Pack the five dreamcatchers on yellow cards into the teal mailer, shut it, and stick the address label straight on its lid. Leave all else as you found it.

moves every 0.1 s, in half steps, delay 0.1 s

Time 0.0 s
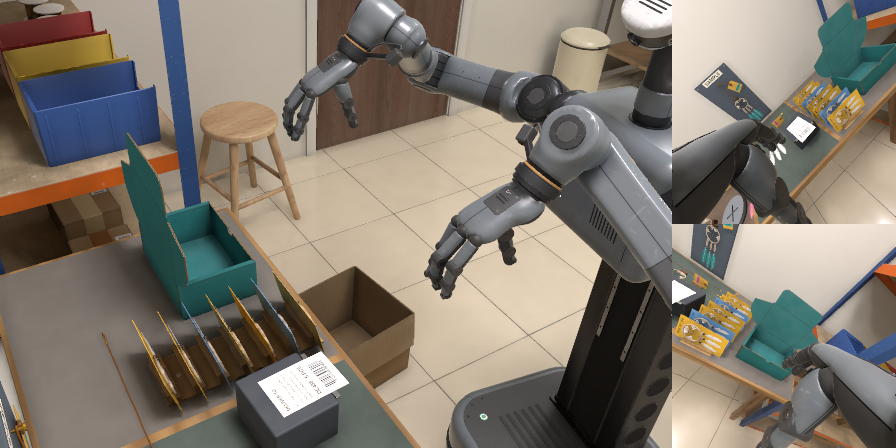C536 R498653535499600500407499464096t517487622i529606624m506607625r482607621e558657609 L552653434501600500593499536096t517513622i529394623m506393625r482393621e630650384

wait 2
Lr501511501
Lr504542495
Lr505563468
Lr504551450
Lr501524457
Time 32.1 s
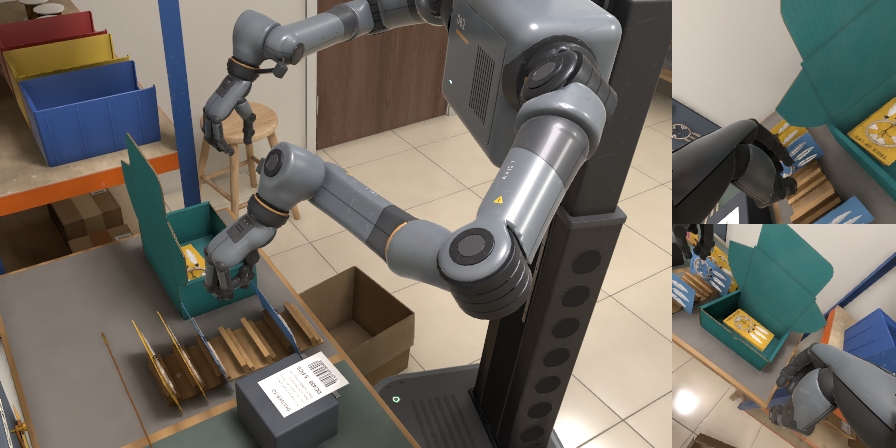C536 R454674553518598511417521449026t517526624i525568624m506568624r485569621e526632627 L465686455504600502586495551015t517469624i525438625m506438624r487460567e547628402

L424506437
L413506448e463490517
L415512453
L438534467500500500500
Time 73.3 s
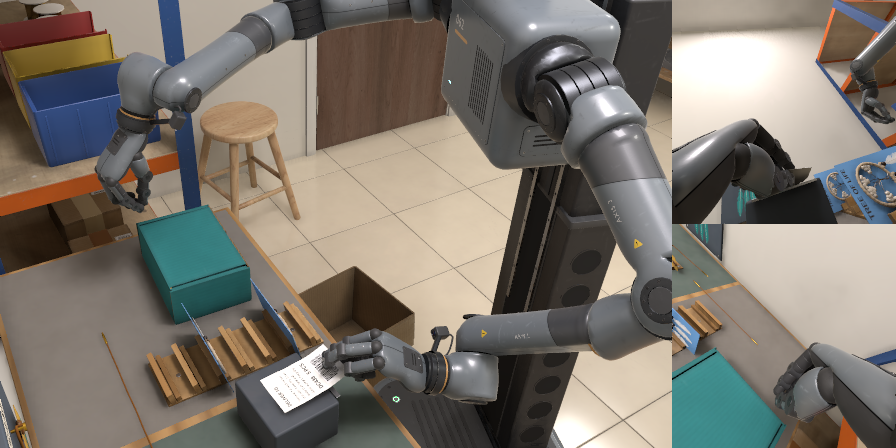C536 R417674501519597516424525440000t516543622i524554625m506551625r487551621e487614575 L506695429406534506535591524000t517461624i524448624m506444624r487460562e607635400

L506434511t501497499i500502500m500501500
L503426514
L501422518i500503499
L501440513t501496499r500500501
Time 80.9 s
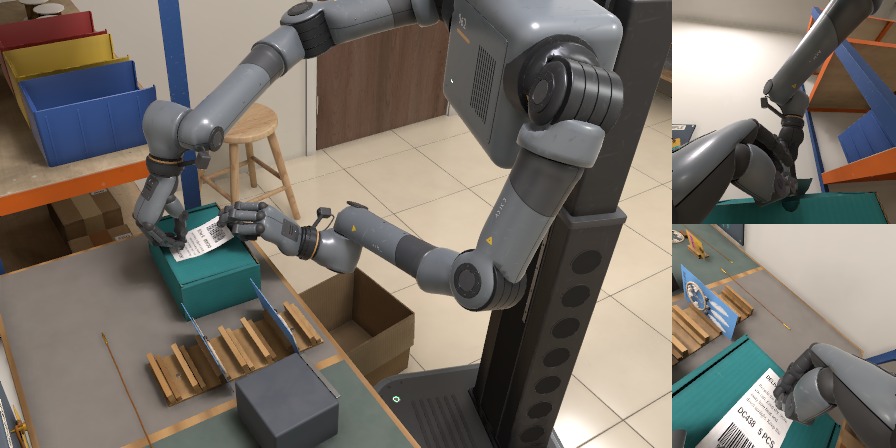C536 R432695499533593514428535439000t515541622i524550623m506548623r487550620e489624575 L456692510404521519527588538014t517468624i525438624m506439624r487460566e562670447

Rt500500499
Rm500506503
hold
R501512503i500506502 L505494493t500504500i500496500m500495500
R510510508 L529476475t500510500i501490500m500490500
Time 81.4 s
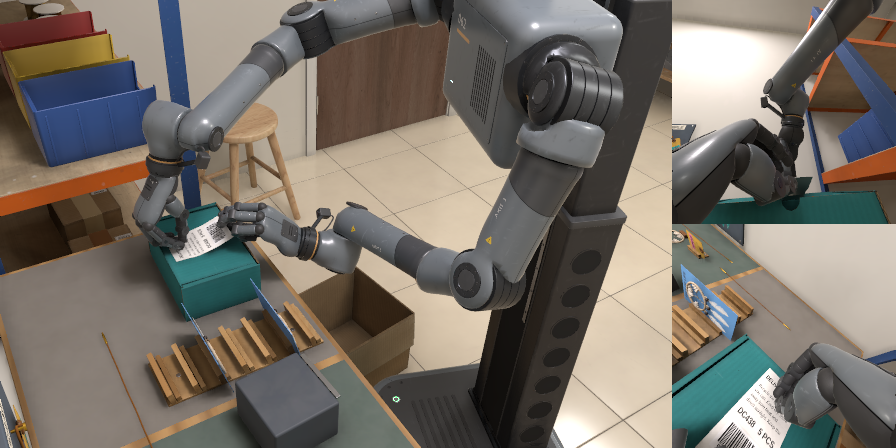C536 R432695499533593514428535439000t515539621i524549623m506548623r487550620e489624575 L456692510404521519527588538013t517468624i525438624m506438624r487460566e562670447

R522510515501498498500 L551462458t500513499i501487500m500487500e549496436
R535512520504498495500 L558458448e552490428
R544514524506498490500 L555462442t500505500e553484431
R545514529510498487500i500503501 L551468436i500499500e552476435
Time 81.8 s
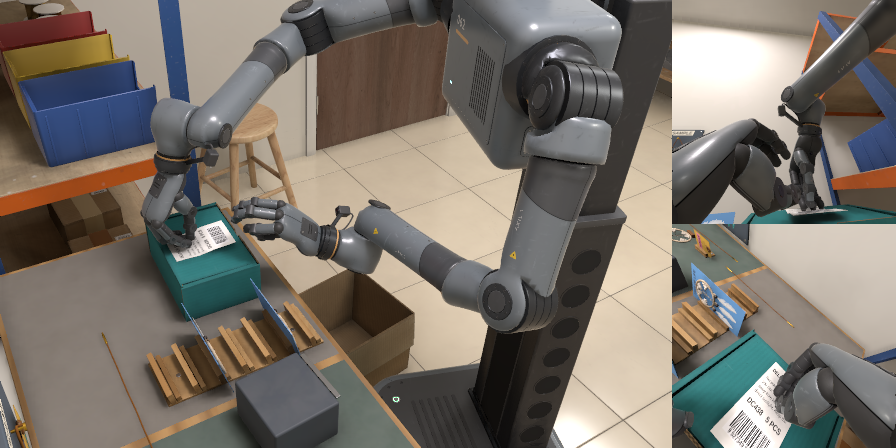C536 R437695501534593516430536439000t516540621i524552624m506550624r487551621e490624580 L467684500404522519527588538039t517480623i526425625m506425624r487460566e571669435

R546514529512498486500 L548470433e551470436
R547514527513498484500t499502500m500503502 L548470433e551466438
R548514526511498483500i500502501 L548470433e550462440
R546512520510498485500 L548470433e547456441
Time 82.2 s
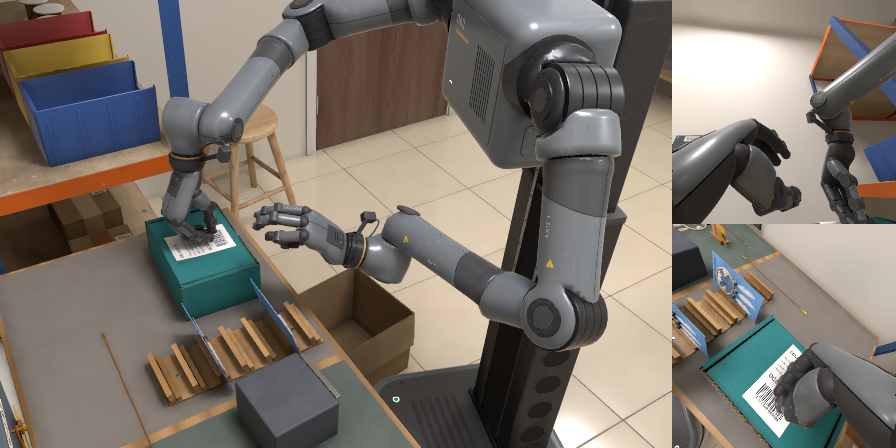C536 R446695506542588523434547441000t515540621i524552624m506550624r487551621e490623583 L478678486404522519528588539040t517481624i526425625m506425624r487460566e583663421

R543514506509498488500 L541476445
R533512483i500501500m500503501 L521488470
R515512467500500500500i500500501
R483510463493502506500i500500501
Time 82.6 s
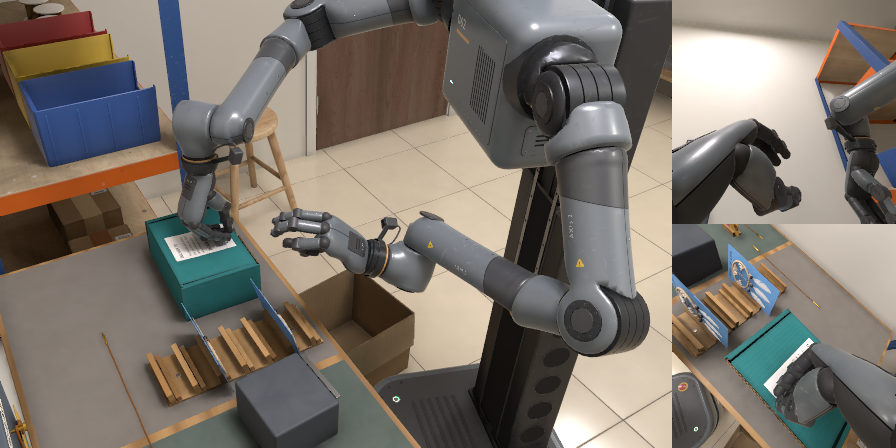C536 R453695506546585527437552443000t515540622i524552624m506548623r487551621e491623584 L485674476404522519527588538040t517481624i526425625m506425624r487460566e591655411

R458508466489502513500i500501500
R445508470488502515500
R442508473485502516500t500502499e496500479
R442506473485502516500m500505503
